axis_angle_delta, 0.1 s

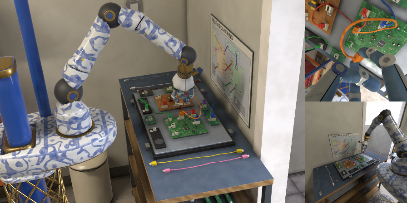R 519 26 172, -2 37 -93, -9 -93 -37, 24, tips 0 29 103, 15 5 149, -14 4 149. Base. Camera 109 -1515 1053, 16 86 -49, 97 -22 -6

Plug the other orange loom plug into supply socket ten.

position: -0.2 5.6 -0.2; rotation: 0.99 -0.13 0.09 10.7; gripper: 0.9; thumb: 0.0 0.0 -0.1; index: -1.1 -0.3 -0.5; middle: 1.1 -0.1 -0.5
base: 0.0 0.0 0.0
